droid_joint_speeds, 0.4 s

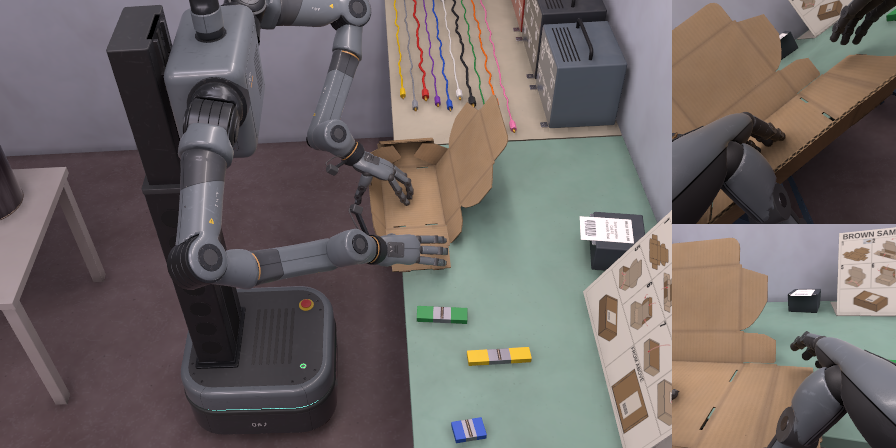R joints -12 68 -36 117 -1 -11 102, 460 -211 838, 14 64 -76, 99 -14 6, 96, tips 16 -36 107, 32 128 107, 6 130 109, -20 130 105. L joints 67 40 -116 122 3 -74 127, 404 -12 810, 8 -9 -99, -99 8 -9, 96, tips 17 18 119, 29 -108 123, 6 -114 121, -18 -112 119. Torso joints 684. Base. Camera 406 -1508 2181, -6 72 -69, 100 1 -7

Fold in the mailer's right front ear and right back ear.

[-0.01, 0.01, 0.01, 0.01, 0.00, 0.00, 0.00, 0.00, 0.000, 0.000, 0.000, 0.000, 0.000, 0.000, 0.000, 0.000, 0.000, 0.000, 0.000, 0.000, 0.20, 0.35, -0.24, 0.02, -0.37, 0.79, -0.31, 0.00, 0.000, 0.000, 0.000, 0.000, 0.000, 0.000, 0.000, 0.004, 0.002, 0.000, 0.000, 0.000, -0.002, 0.000, 0.000, 0.000]
